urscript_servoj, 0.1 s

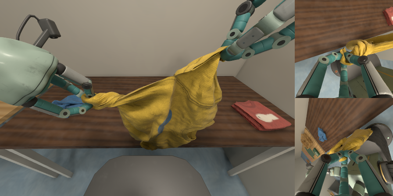R joints 142 49 -73 111 -79 112 26, 288 -142 1250, 27 46 -85, -88 -24 -41, 0, tips 0 -5 147, 5 4 148, -8 7 148. L joints 128 52 -62 137 -90 105 -11, 290 144 1136, 41 -36 -84, 16 -88 46, 3, tips 0 7 147, 6 -7 146, -11 -6 146. Torso joints 248. Base. Head 0 40. Camera 109 0 1293, 76 0 -65, 0 -100 0
servoj([2.4789, 0.8525, -1.2680, 1.9347, -1.3838, 1.9603, 0.4480]) # right
rq_move(255) # right
set_thumb([0.000, -0.005, 0.147]) # right
set_index([0.005, 0.004, 0.148]) # right
set_middle([-0.008, 0.007, 0.148]) # right
servoj([2.2378, 0.9102, -1.0832, 2.3973, -1.5779, 1.8408, -0.1877]) # left
rq_move(249) # left
set_thumb([0.000, 0.007, 0.147]) # left
set_index([0.006, -0.007, 0.146]) # left
set_middle([-0.011, -0.006, 0.146]) # left
set_torso([0.248])
set_base([0.000, 0.000, 0.0000])
set_head([0.0005, 0.6994])

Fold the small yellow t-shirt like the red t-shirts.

servoj([2.4791, 0.8529, -1.2676, 1.9337, -1.3834, 1.9609, 0.4467]) # right
rq_move(160) # right
set_thumb([0.000, 0.028, 0.121]) # right
set_index([-0.034, -0.019, 0.106]) # right
set_middle([0.032, -0.018, 0.107]) # right
servoj([2.2375, 0.9102, -1.0835, 2.3971, -1.5777, 1.8414, -0.1891]) # left
rq_move(179) # left
set_thumb([0.000, -0.026, 0.122]) # left
set_index([-0.029, 0.017, 0.110]) # left
set_middle([0.025, 0.015, 0.112]) # left
